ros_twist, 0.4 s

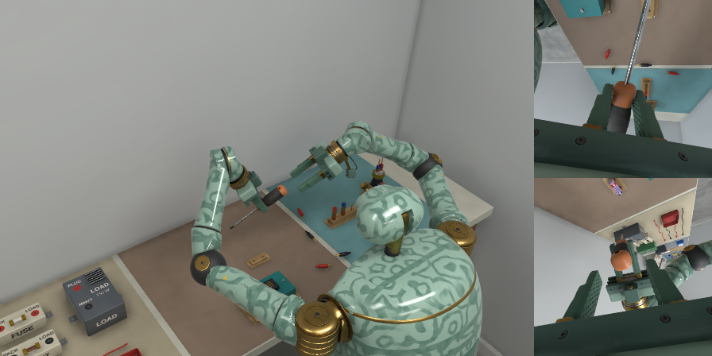R 505 -30 337, 27 77 -58, -94 34 0, 58. L 545 71 268, -18 -50 -84, 94 -33 0, 26. Base. Camera -491 854 1373, 63 -48 -61, -60 -80 2

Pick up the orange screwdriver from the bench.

right_twist: {linear: {x: 0.000, y: 0.001, z: 0.000}, angular: {x: 0.00, y: 0.00, z: 0.00}}
right_gripper: {position: 0.058}
left_twist: {linear: {x: 0.000, y: 0.001, z: 0.000}, angular: {x: 0.00, y: 0.00, z: 0.00}}
left_gripper: {position: 0.000}
cmd_vel: {linear: {x: -0.043, y: 0.133}, angular: {z: 0.311}}
